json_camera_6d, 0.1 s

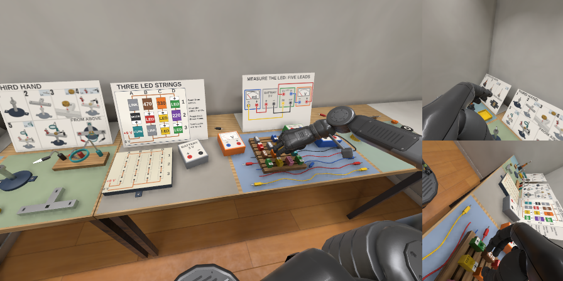R 297 50 633, -8 48 88, -99 8 -13, 25, tips 15 27 124, 24 67 125, 6 66 125, -10 40 67, -21 39 60. L -512 -13 165, -14 -11 98, 92 35 17, 96, tips 15 12 123, 21 -106 124, 4 -106 125, -13 -107 122, -28 -104 102. Base. Head -25 40. Camera 559, 3 -73 -69
{"right": {"position": [0.297, 0.050, 0.633], "rotation": [0.137, 0.876, -0.463, -0.987, 0.083, -0.135], "gripper": 0.025, "thumb": [0.015, 0.027, 0.124], "index": [0.024, 0.067, 0.125], "middle": [0.006, 0.066, 0.125], "ring": [-0.010, 0.040, 0.067], "little": [-0.021, 0.039, 0.060]}, "left": {"position": [-0.512, -0.013, 0.165], "rotation": [0.362, -0.931, -0.051, 0.921, 0.349, 0.174], "gripper": 0.096, "thumb": [0.015, 0.012, 0.123], "index": [0.021, -0.106, 0.124], "middle": [0.004, -0.106, 0.125], "ring": [-0.013, -0.107, 0.122], "little": [-0.028, -0.104, 0.102]}, "base": [0.000, 0.000, 0.000], "head": [-0.444, 0.699]}

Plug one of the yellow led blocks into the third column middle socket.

{"right": {"position": [0.300, 0.056, 0.638], "rotation": [0.139, 0.871, -0.471, -0.988, 0.088, -0.130], "gripper": 0.025, "thumb": [0.015, 0.027, 0.124], "index": [0.024, 0.067, 0.124], "middle": [0.006, 0.067, 0.125], "ring": [-0.010, 0.040, 0.067], "little": [-0.021, 0.039, 0.060]}, "left": {"position": [-0.512, -0.013, 0.165], "rotation": [0.361, -0.931, -0.051, 0.922, 0.348, 0.172], "gripper": 0.096, "thumb": [0.015, 0.012, 0.123], "index": [0.021, -0.106, 0.124], "middle": [0.004, -0.106, 0.125], "ring": [-0.013, -0.107, 0.122], "little": [-0.028, -0.104, 0.102]}, "base": [0.000, 0.000, 0.000], "head": [-0.442, 0.697]}
